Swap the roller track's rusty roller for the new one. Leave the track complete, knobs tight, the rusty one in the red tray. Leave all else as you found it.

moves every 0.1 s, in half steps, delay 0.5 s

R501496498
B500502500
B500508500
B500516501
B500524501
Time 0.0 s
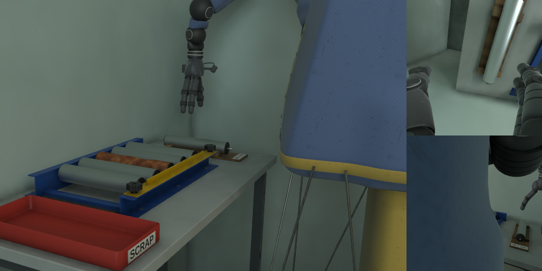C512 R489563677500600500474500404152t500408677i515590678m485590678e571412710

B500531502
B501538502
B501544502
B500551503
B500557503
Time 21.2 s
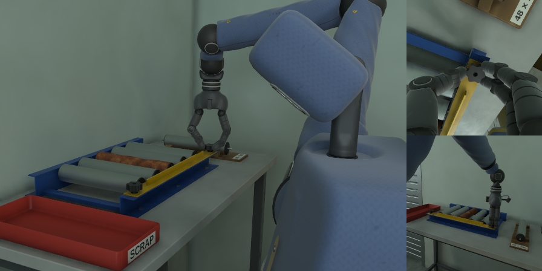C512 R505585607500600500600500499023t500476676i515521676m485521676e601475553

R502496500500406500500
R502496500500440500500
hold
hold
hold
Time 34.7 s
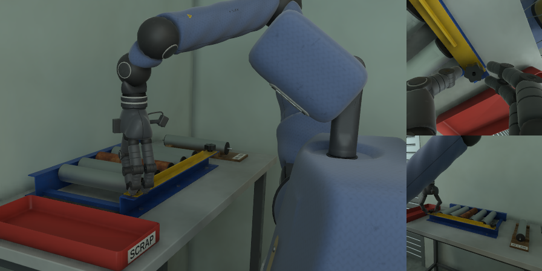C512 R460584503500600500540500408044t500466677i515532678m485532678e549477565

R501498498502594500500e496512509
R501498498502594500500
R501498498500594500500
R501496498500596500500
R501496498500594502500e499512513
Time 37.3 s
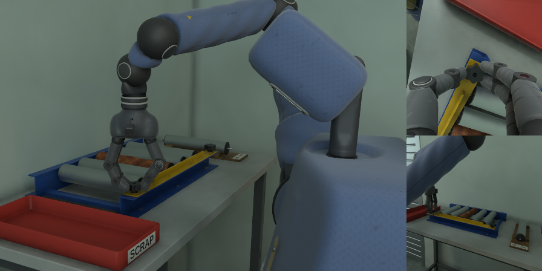C512 R460584503500600500400500504022t500476675i515519676m485523677e547481569

R499494496502402500500
R499494496500404502500
R499494496500404502500e505502503
R499494496500404500500
R499494496500404500500
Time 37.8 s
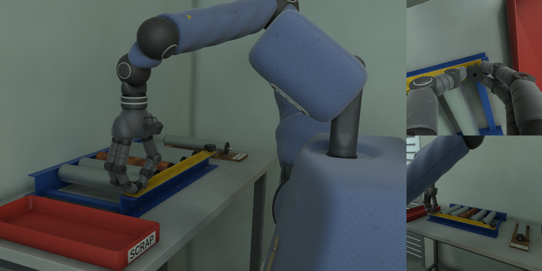C512 R460584503500600500439500421022t500476676i515519677m485523677e548479567

R500494494500404500500e506502500
R500494494500402500500
R500494494500402500500
R500494494500404502500e505502503
R501494496500404500500
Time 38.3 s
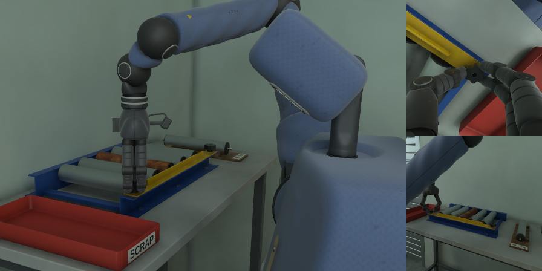C512 R460584503500600500523500403022t500476676i515519676m485522677e549478566

R503494495498404500500
R502494493498404500500
R503494495500404500500e505502503
R503494495500402500500
R503494495500402500500
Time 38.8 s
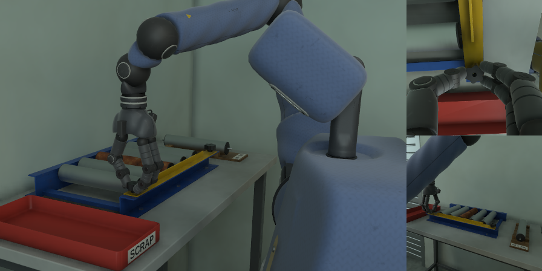C512 R460584503500600500590500456022t500476676i515519677m485522677e550477565

R503494495500404500500
R503494495500402500500e505502503
R503494497498404500500
R503496497498402500500
R503494497500404500500
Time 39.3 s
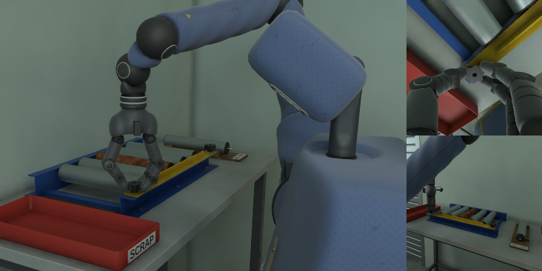C512 R459584503500600500591500542022t500476676i515519677m485522677e550476564

R503494497500404500500e501498498
R503496497500402498500
R504496499500402498500
R504494499500406500500e504500501
R502494500500414500500
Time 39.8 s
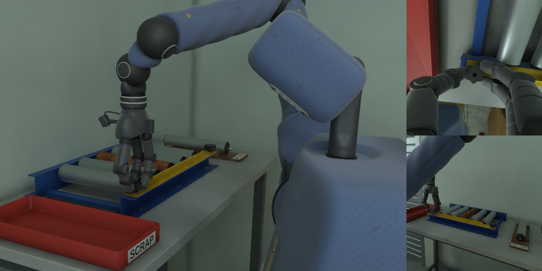C512 R459584503500600500533501594022t500476676i515519677m485523677e551474563

R502496500500448500500
R502496500500480500500
hold
hold
R502496500500506500500t500517493i500491497m500486495
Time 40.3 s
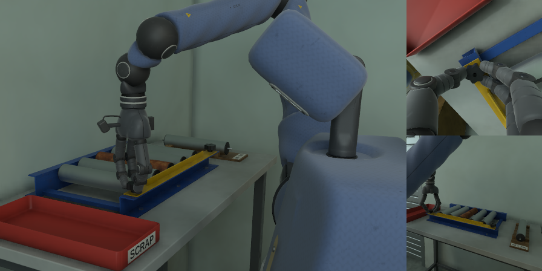C512 R460584503500600500440500580022t500477676i515519677m485523678e552472561

R502496500500508500500t500505498i500497499m500496499
Rt500499500i500501500m500501500
Rt500498500i500502500m500502500
R501496498500506498500t500497500i500504500m500503500
R501496498500516500500t500496500i500506500m500504500e494512510
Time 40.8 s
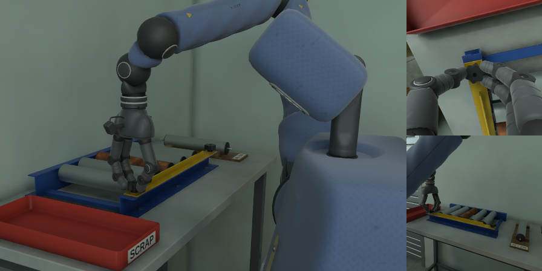C512 R460584503500600500423500564022t500476676i515519677m485523677e552472561

R501496498500546500500t500493500i500511501m500507500e486534533
R502498500500578500500i500510501e484536535
R502498500500592500500i500506501
R501496496502594500500e496510509
R503496495502596500500
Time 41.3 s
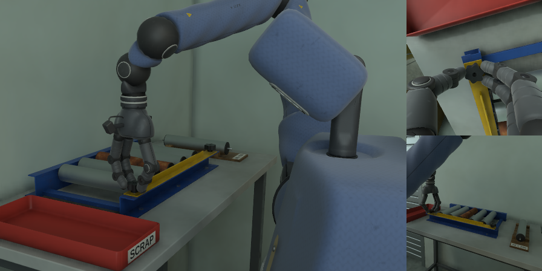C512 R460584503500600500426500567028t500473676i515522677m485525678e552472561

R501498498500594500500
R501498498500596500500e499512511
R501498498500596500500
R501498498500594500500e504498499
R501496498502594500500
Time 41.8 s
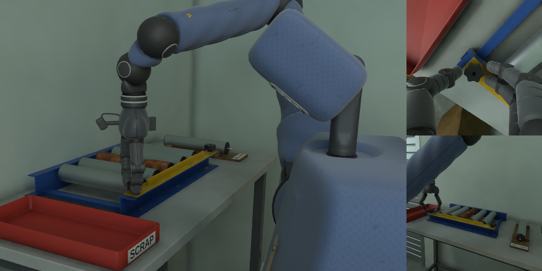C512 R460584503500600499483501599043t500466676i515532678m485532678e550477565

R501496498502594500500
R501498498500596502500
R501498498500596502500e499514513
R501498498500594500500
R500498498500594500500
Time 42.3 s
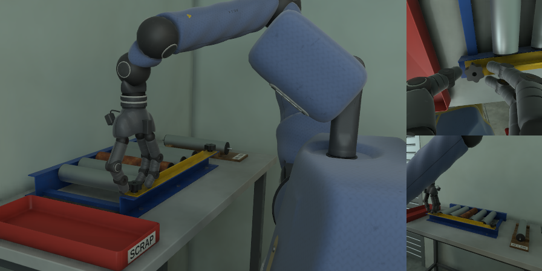C512 R460584503500600499566501575044t500466676i515532678m485532678e550478566

R501498498500596500500e498510507
R501496498502594500500
R501496498502594500500e496510509
R501496498500596500500
R501500498500594500500
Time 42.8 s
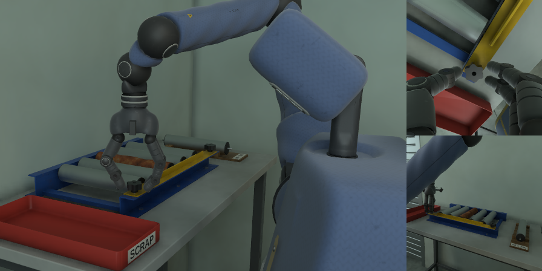C512 R460584503500600500600500498044t500466676i515532678m485532678e549478566

R501498498500594500500
R501498498502594500500e496510509
R501496498502596501500
R501498498500596502500
R501498498500594500500e497512513
